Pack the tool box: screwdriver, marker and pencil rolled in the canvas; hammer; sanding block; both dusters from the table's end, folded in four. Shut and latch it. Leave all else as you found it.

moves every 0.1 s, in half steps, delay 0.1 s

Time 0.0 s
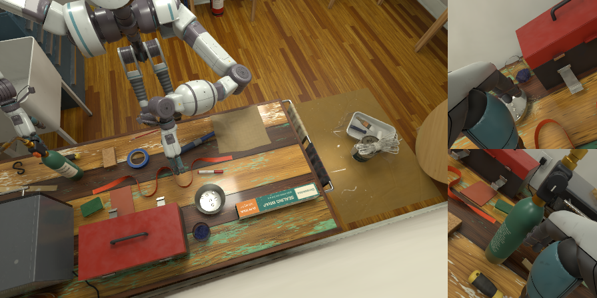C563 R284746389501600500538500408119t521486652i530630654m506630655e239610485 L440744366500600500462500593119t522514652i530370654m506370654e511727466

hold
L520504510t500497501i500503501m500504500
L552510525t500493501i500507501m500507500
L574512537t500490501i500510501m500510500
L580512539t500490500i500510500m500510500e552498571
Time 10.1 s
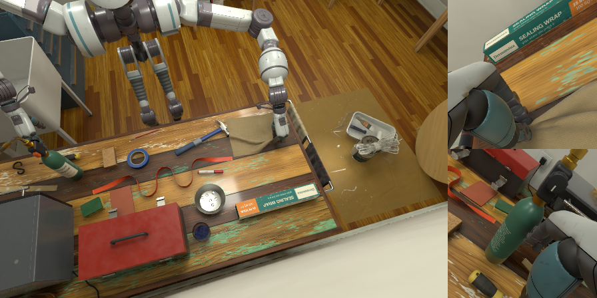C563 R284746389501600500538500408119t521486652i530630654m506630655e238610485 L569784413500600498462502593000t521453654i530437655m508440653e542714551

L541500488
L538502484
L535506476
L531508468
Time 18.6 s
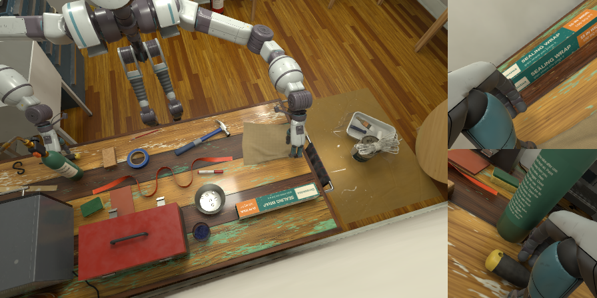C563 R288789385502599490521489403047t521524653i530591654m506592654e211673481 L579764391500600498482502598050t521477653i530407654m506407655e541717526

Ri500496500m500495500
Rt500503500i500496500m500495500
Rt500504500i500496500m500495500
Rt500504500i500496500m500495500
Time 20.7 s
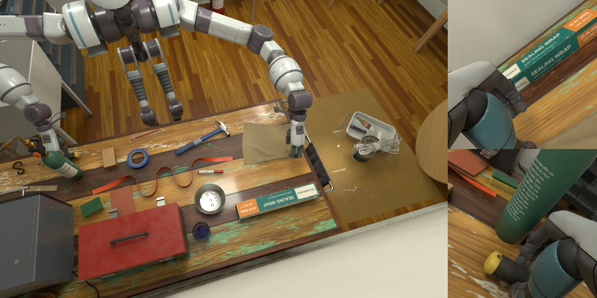C563 R288786385502599490521489403024t521534653i530580655m506578654e211671483 L578764390500600498482502598050t521477653i530407654m506407655e541717526

R499462506503500500500
R500446507504500502500e503470523
R502438506504500502500
R502438506506500501500
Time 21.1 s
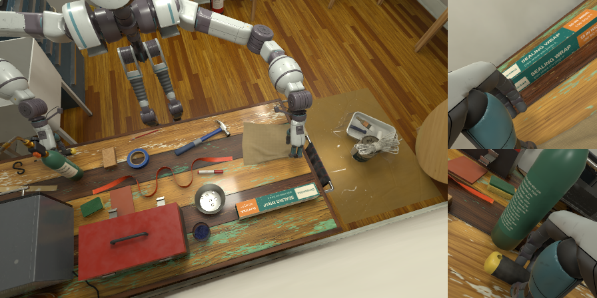C563 R288775387501600492521492403024t521534653i530580655m506578654e211665488 L578764390500600498482502598050t521477653i530407654m506407655e541717526

R500440507506500501500
R500444507
R501464504503500500500
hold
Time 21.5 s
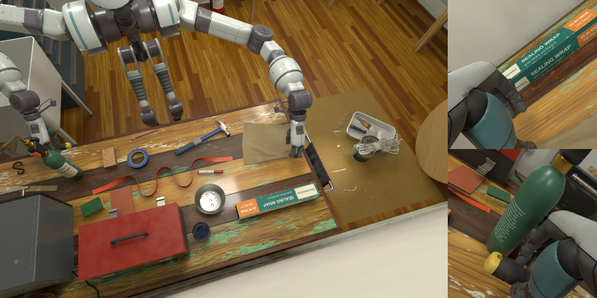C563 R288764388501600495521495402024t521534653i530580655m506578654e213656491 L579764391500600497482503598050t521477653i530407654m506407655e541717526

Rt503523493
hold
hold
hold
hold
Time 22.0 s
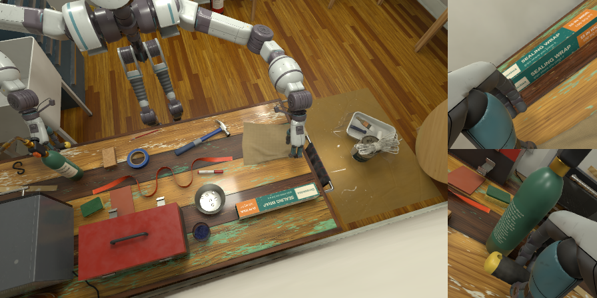C563 R288764388501600495521495402024t522534653i530580655m506578654e213656491 L578764391500600498482502598050t521477653i530407654m506407655e541717526

B500502500
B499504499
R503498500 B499506498
B498508498
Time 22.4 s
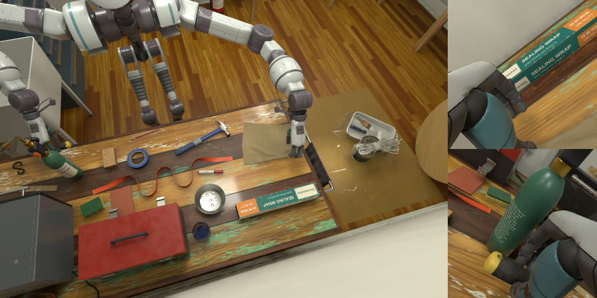C563 R289764389501600495521495402024t522534653i530580655m506578654e214656492 L579764391500600498483502598050t521477653i530407654m506407655e543717526

B498510498
B497511497
B497513497
B497515496
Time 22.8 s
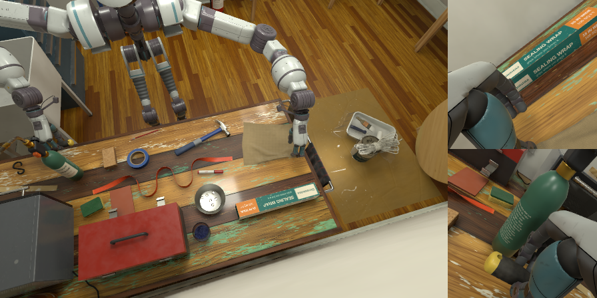C563 R292764393501600495520495402024t522534653i530580655m506578654e218656497 L582764392500600498483502599050t521477653i530407654m506407655e547717528

B497517496
B496519496
B496521495
B495523494
